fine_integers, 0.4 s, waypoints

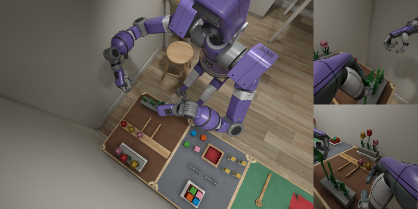R 477 -230 167, -28 41 -87, 83 56 0, 9, tips 18 30 107, 18 64 108, 7 43 74, -10 40 66. L 419 -25 172, -22 -56 -80, -93 36 0, 3, tips 15 -34 124, 16 -59 125, 6 -45 62, -10 -43 56. Base. Camera 601 190 998, -19 -26 -95, -74 67 -4
47652,-23034,16747,-12422,-23520,-3295,888,1782,2976,10664,1792,6406,10830,672,4323,7372,-983,4013,6582,41869,-2501,17157,14470,-21145,4861,301,1511,-3402,12424,1580,-5899,12513,648,-4506,6233,-986,-4260,5624,0,0,0

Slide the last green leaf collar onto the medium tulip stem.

47645,-23046,16745,-12421,-23519,-3292,778,1786,2957,10666,1793,6392,10836,672,4327,7332,-983,4032,6570,41840,-2576,10859,14394,-21168,4810,0,1602,-4466,12097,1765,-4742,12122,644,-4506,6222,-983,-4223,5694,17,3,0
